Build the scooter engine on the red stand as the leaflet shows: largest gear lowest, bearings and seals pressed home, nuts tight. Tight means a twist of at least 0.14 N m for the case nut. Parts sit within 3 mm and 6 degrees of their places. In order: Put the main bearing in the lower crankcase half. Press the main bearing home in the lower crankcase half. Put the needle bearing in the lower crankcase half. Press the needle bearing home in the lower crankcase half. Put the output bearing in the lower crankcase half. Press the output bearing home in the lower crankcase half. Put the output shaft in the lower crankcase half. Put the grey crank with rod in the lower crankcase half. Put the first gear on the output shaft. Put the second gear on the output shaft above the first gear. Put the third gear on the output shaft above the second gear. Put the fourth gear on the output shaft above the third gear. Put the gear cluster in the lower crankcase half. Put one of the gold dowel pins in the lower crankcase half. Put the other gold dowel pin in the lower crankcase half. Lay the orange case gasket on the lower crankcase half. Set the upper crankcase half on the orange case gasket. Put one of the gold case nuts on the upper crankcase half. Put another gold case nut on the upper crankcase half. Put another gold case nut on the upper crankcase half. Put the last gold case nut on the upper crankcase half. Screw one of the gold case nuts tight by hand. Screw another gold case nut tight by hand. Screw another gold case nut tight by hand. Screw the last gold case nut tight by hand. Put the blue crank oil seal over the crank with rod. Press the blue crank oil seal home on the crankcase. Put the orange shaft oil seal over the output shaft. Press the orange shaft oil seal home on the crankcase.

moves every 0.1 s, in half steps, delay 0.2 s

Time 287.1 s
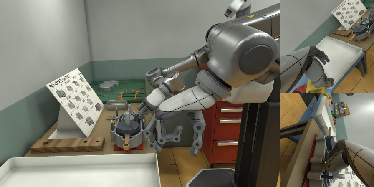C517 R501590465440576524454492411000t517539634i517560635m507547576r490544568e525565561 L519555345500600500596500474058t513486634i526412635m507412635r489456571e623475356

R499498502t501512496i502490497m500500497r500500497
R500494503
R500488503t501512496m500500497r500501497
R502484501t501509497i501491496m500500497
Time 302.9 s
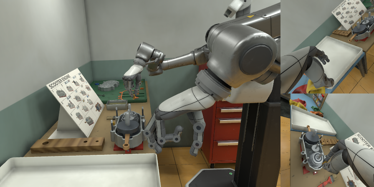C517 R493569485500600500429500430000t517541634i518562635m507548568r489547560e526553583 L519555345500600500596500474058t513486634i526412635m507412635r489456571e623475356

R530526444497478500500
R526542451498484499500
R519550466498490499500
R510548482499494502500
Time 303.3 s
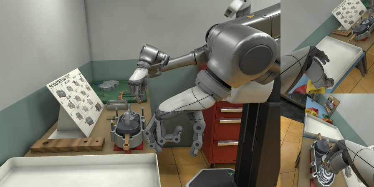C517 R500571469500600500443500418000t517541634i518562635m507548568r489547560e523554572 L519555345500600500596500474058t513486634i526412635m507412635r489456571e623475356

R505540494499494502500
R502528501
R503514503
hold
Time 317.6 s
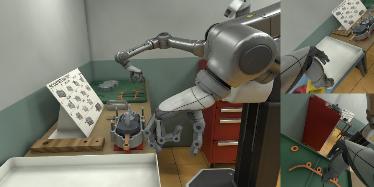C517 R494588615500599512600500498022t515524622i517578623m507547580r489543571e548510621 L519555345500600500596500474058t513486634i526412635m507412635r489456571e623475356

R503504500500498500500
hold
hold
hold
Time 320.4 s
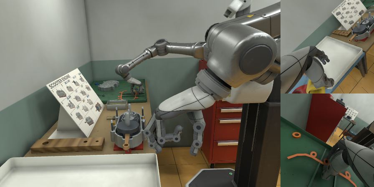C517 R493608614500599512600500499010t517532623i518570624m507547580r489543571e543521619 L519555345500600500596500474058t513486634i526412635m507412635r489456571e623475356

hold
Rt500504499i501495499m500500496r500500497
Rm500500497r500500497
Rt500504500m500500497r500500497
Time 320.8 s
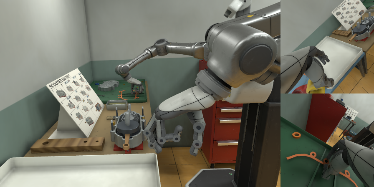C517 R493608614500599512600500499008t517533621i518569623m507547577r489543568e543521619 L519555345500600500596500474058t513486634i526412635m507412635r489456571e623475356

Rt500504500m500500497r500500497
hold
R503500503m500500497r500501498
R503490503
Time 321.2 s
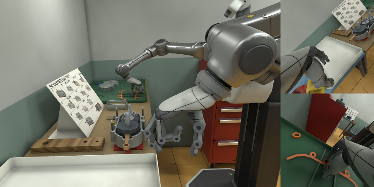C517 R493608614500599512600500499008t517534622i518569623m507547573r489544565e543521619 L519555345500600500596500474058t513486634i526412635m507412635r489456571e623475356

R502480501
R502472501t500505498i500495498m500501499r500501499
R501470498500502500500
R502472494
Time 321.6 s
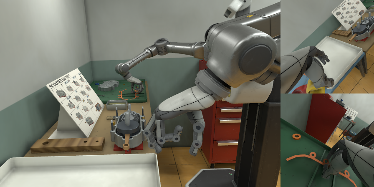C517 R493604614500599512600500499008t517533622i518568623m507547571r489545563e544519619 L519555345500600500596500474058t513486634i526412635m507412635r489456571e623475356

R502474491500504500500
R500472484500512500500
R500466476500520500500
R500454466498526499500
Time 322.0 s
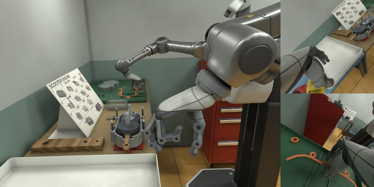C517 R493599612500599512600500495008t517533622i518568623m507548570r489545563e545517619 L519555345500600500596500474058t513486634i526412635m507412635r489456571e623475356

R500444457498532499500e492472488
R499436452500536500500
R498432448500538500500
R498436445497540500500
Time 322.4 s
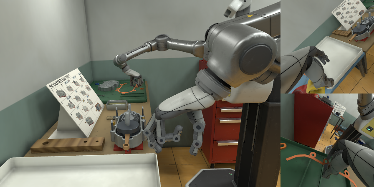C517 R492588603503599512596500473008t517534622i518568623m507548570r489545563e544511618 L519555345500600500596500474058t513486634i526412635m507412635r489456571e623475356

R498440445497540500500
R497448442498540499500e499472489
R497454436500540500500
R497460431500540500500
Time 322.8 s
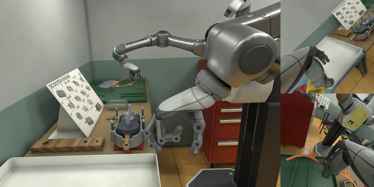C517 R492575591506599510585500447008t517534622i518568623m507548570r489545563e545505617 L519555345500600500596500474058t513486634i526412635m507412635r489456571e623475356

R496466428497540500500
R498474424497540500500e497484492
R497482421497540500500e496480489
R497490418497538500500
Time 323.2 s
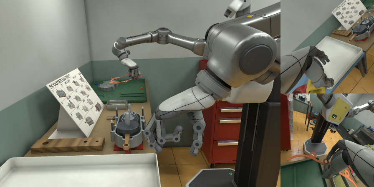C517 R491568576509599508566500425008t517534622i518568623m507548570r489545563e545500616 L519555345500600500597500474058t513486634i526412635m507412635r489456571e623475356

R496494417499538502500
R496498422499536502500
R498498432499532502500
R500500442497526500500e494492489
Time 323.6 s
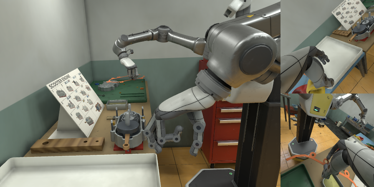C517 R490567560511599506546500411008t517534622i518568623m507548570r489545563e545498614 L519555345500600500596500474058t513486634i526412635m507412635r489456571e623475356

R499500449497522500500e495488488
R499500459499520502500
R499500470499514502500
R502500486499508502500
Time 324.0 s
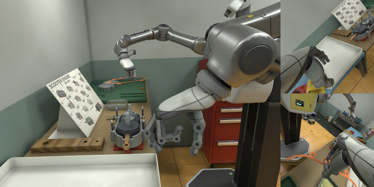C517 R489567547512599503528500404008t517534622i518568623m507548570r489545563e544495612 L519555345500600500596500474058t513486634i526412635m507412635r489456571e623475356

hold
hold
hold
hold
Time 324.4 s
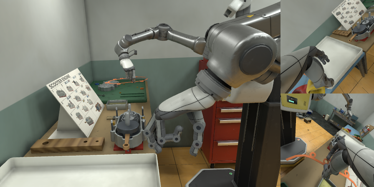C517 R489567545512599503524500403008t517534622i518568623m507548570r489545563e544495612 L519555345500600500596500474058t513486634i526412635m507412635r489456571e623475356

R502500501e495530509
Re494556519
Re496570523
Re499568520
Re495572514
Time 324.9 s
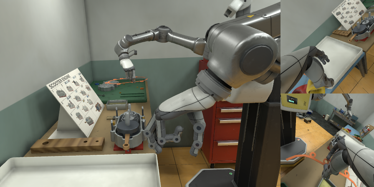C517 R489567545512599503524500403008t517534622i518568623m507548570r489545563e544503615 L519555345500600500596500474058t513486634i526412635m507412635r489456571e623475356

R503498500e494578510
Re495576506
Re490578499
Re491582495 Le494498498
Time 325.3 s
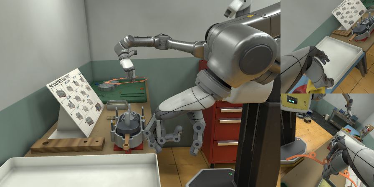C517 R489567545512599503524500403008t517534622i518568623m507548570r489545563e543518618 L519555345500600500597500474058t513486634i526412635m507412635r489456571e623475356

Re491582489 Le498506496
Re490582484
Re488586474
Re491564477
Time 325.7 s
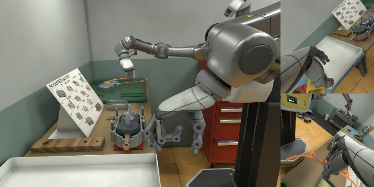C517 R489567545512599502524500403008t517534622i518568623m507548570r489545563e542531618 L519555345500600500596500474058t513486634i526412635m507412635r489456571e623475356

hold
hold
hold
R499486489500506500500
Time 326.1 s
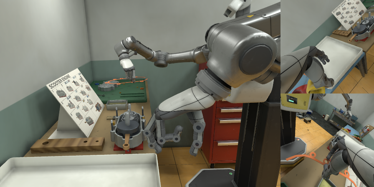C517 R489567545512599502524499403008t517534622i518568623m507548570r489545563e541543615 L519555345500600500596500474058t513486634i526412635m507412635r489456571e623475356

R495476472500512500500
R493476457500518500500
R492484451500522500500
R494492455499530502500
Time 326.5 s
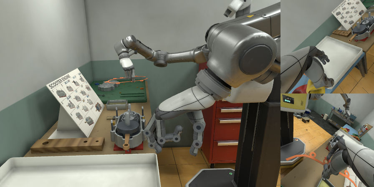C517 R488564541512599502519500402008t517534622i518568623m507548570r489545563e539542612 L519555345500600500596500474058t513486634i526412635m507412635r489456571e623475356

R494498461499536502500
R491500455499538502500
R489498440499540502500
R488498431499540502500
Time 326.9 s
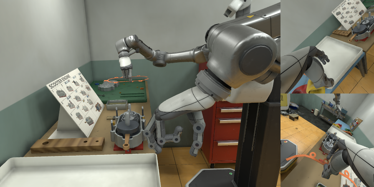C517 R486563531512599500496500400008t517534622i518568623m507548570r489545563e538542611 L519555345500600500596500474058t513486634i526412635m507412635r489456571e623475356

R488498429499540502500
R488498429499538502500
R488498431499538502500
R489500430499538502500
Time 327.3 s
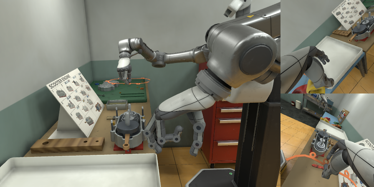C517 R483563516512599496468500405008t517534622i518568623m507548570r489545563e534543605 L519555345500600500597500474058t513486634i526412635m507412635r489456571e623475356

R488500429499540502500
R488498429500540503500
R488498431500540503500
R488498431499540502500t500506499i501494498
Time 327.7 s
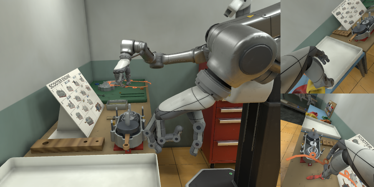C517 R480563503510599493446500416008t517534622i518568623m507548570r489545563e530543599 L519555345500600500596500474058t513486634i526412635m507412635r489456571e623475356

R488500431500540500500t500506499m500500499r500501499
R488500429502538501500
R488498429500538503500m500501498r500501498
R488498431500540503500
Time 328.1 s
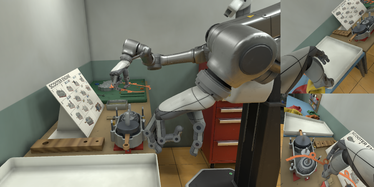C517 R477563488508599491424500435008t517534622i518568623m507548570r489546562e525544586 L519555345500600500596500474058t513486634i526412635m507412635r489456571e623475356

R490500435499540502500
R492500448499540502500
R494500461502538501500e490492438
R496500462502534501500e492488440
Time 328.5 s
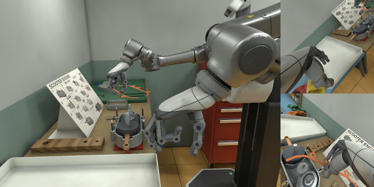C517 R473563472505599488408500462008t517534623i518568623m507549568r489547560e519543567 L519555345500600500596500474058t513486634i526412635m507412635r489456571e623475356

R494504455502530501500
R491514447500526500500
R489522443499522502500
R493526454500520503500
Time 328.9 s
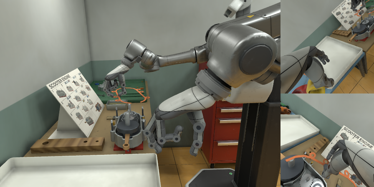C517 R472564464502599489402500483008t517534623i518568623m507549568r489547560e518542557 L519555345500600500597500474058t513486634i526412635m507412635r489456571e623475356

R498528472500518503500
R501524487500512500500
R501518496500506500500
R501510498
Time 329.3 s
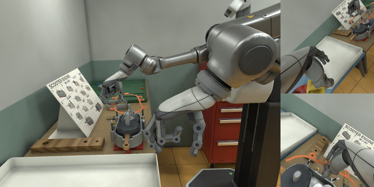C517 R470570453500599488400500499008t517534623i518568623m507549568r489547560e519544543 L519555345500600500596500474058t513486634i526412635m507412635r489456571e623475356

hold
hold
hold
hold
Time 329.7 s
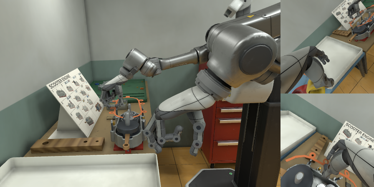C517 R470572453500599489400500500008t517534623i518568623m507549568r489547560e519545543 L519555345500600500596500474058t513486634i526412635m507412635r489456571e623475356

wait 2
R502500504500502500500
hold
R502502504500504500500
R502504504500504500500
R502506504500506500500
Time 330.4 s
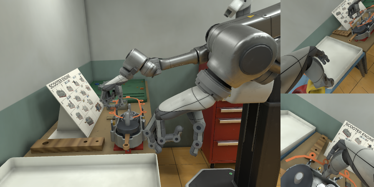C517 R469572453500599489400500501008t517534623i518568623m507549568r489547560e519545543 L519555345500600500596500474058t513486634i526412635m507412635r489456571e623475356

R502508504501506498500
R502508504501506498500
R502508504
R503512503500504500500
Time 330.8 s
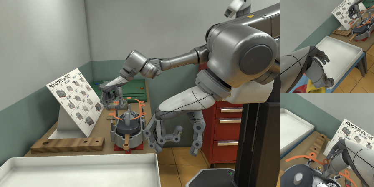C517 R469574454500599489400501506008t517534623i518568623m507549568r489547560e520546542 L519555345500600500596500474058t513486634i526412635m507412635r489456571e623475356

R503518503
R502518501t501507498i501494498
R502514501t500505499
Rt500503499i500497500
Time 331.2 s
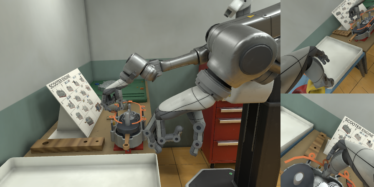C517 R469578454500599489400501508001t518539621i519563622m507549568r489547560e520548541 L519555345500600500596500474058t513486634i526412635m507412635r489456571e623475356

R503500503t500503500
hold
Ri500498500
Rt500501500i501497500
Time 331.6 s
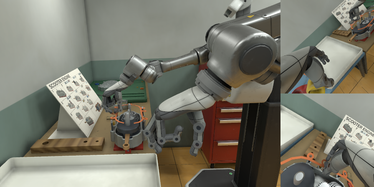C517 R469579454500599489400501508000t518543621i519561622m507549568r489547560e520549542 L519555345500600500596500474058t513486634i526412635m507412635r489456571e623475356

Rt500501500m500499501r500500501
Rt500500501i500499500m500499502r500499502
Rm500499503r500499503
Ri500499500m500499503r500499503
Rr500499502
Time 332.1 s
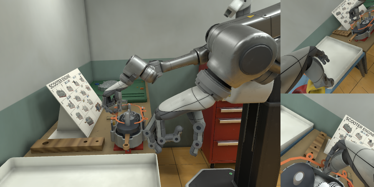C517 R469579454500599489400501508000t519544621i520560623m507548570r489546562e520549542 L519555345500600500596500474058t513486634i526412635m507412635r489456571e623475356

Rt500501500m500500502
R500498503i500498499e498494499
R499498504500502500500r500500501e498492499
R498498506500504500500i500498499
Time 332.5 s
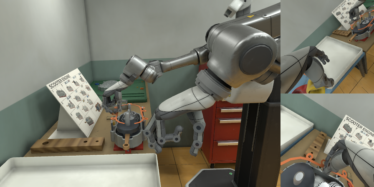C517 R469579454500599489400501508000t519544621i520560623m507547573r489545564e520549542 L519555345500600500596500474058t513486634i526412635m507412635r489456571e623475356

R499498507500504500500t500501500i500498500
R499498507500504500500t500502499i500497499m500500499r500500499
R498498506500504500500t500501501i500499501m499500507r500499506
Rt500499501
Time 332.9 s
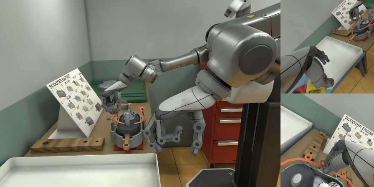C517 R469579455500599489401501510000t519544621i519558623m507547573r489545565e520548542 L519555345500600500596500474058t513486634i526412635m507412635r489456571e623475356

Rt500502500i500498499m500500505r500499504
Rt500506498i501494497m500500498r500500498
Ri501494497r500500497
Rt500502499i500498499m500500497r500500497
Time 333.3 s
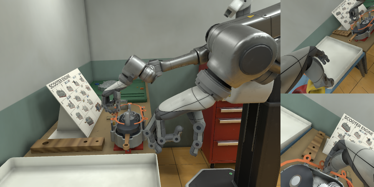C517 R468579455500599489401501512000t519544622i519558623m507547579r489544570e520548542 L519555345500600500596500474058t513486634i526412635m507412635r489456571e623475356

Ri500498499m500500497r500500497
Rm500500497
Rr500501498
R503498503500498500500t500500499i500500499r500501500
